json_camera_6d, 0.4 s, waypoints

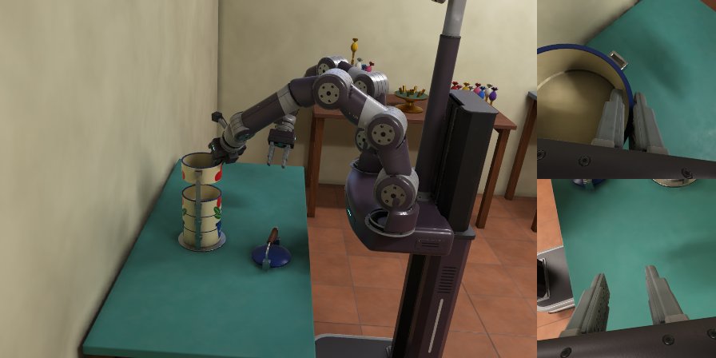R 29 -58 1855, -21 93 -29, -97 -17 15, 42. L -159 -55 1569, -40 40 83, 85 -18 50, 12. Base. Camera 877, 5 -91 -42
{"right": {"position": [0.029, -0.058, 1.855], "rotation": [-0.090, -0.318, -0.944, -0.973, -0.173, 0.151], "gripper": 0.042}, "left": {"position": [-0.159, -0.055, 1.569], "rotation": [-0.346, -0.900, 0.265, 0.849, -0.181, 0.497], "gripper": 0.012}, "base": [0.000, 0.000, 0.000]}

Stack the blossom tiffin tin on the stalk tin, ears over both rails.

{"right": {"position": [0.030, -0.058, 1.856], "rotation": [-0.091, -0.321, -0.943, -0.973, -0.172, 0.152], "gripper": 0.042}, "left": {"position": [-0.159, -0.047, 1.571], "rotation": [-0.346, -0.900, 0.266, 0.848, -0.178, 0.499], "gripper": 0.000}, "base": [0.000, 0.000, -0.001]}
